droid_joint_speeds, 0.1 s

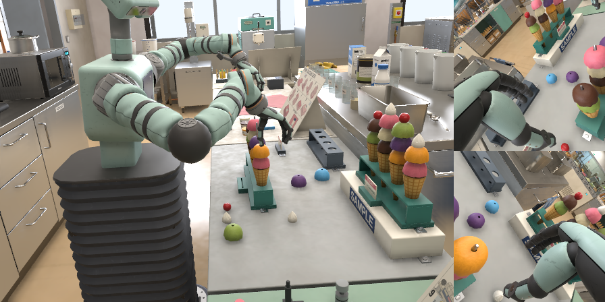R joints 57 64 -42 126 85 -96 82, 465 -175 1026, -1 0 -100, 96 27 -1, 58, tips 13 4 104, 18 75 105, 3 74 105. L joints 63 89 -45 125 110 -66 52, 435 217 1095, -9 -18 -98, -90 43 0, 59, tips 13 -4 105, 18 -74 105, 4 -75 106. Torso joints 274. Base. Camera 317 -1215 1398, 1 94 -35, 100 -3 -6

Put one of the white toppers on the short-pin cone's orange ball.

[-0.52, -0.07, -0.07, -0.29, -0.75, 0.39, -0.05, 0.28, 0.000, 0.000, 0.000, 0.000, 0.000, 0.000, 0.000, 0.000, 0.000, 0.00, 0.00, 0.00, 0.00, 0.00, 0.00, 0.01, 0.27, 0.000, 0.000, 0.000, 0.000, 0.000, 0.000, 0.000, 0.000, 0.000, 0.000, 0.000, 0.000, 0.00]
